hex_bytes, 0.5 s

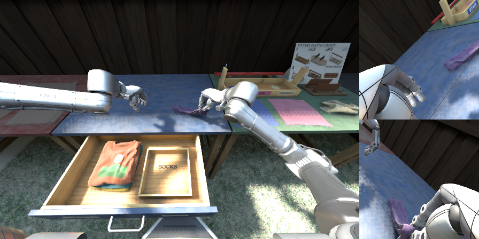R 118 401 488, -21 95 23, -49 -30 82, 0, tips 17 39 135, 25 53 135, 9 55 137, -11 51 131. L -200 394 486, 4 99 10, -36 10 -93, 35, tips 14 -25 135, 25 -76 136, 6 -76 135, -12 -77 132. Base. Head 0 45. Camera 1302, 0 71 70, 100 0 0

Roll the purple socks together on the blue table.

8008167C67E67FC808FFF800800800800800800800800800800800800800800800800800800A91800800800800800800800800800800800800800800800800800
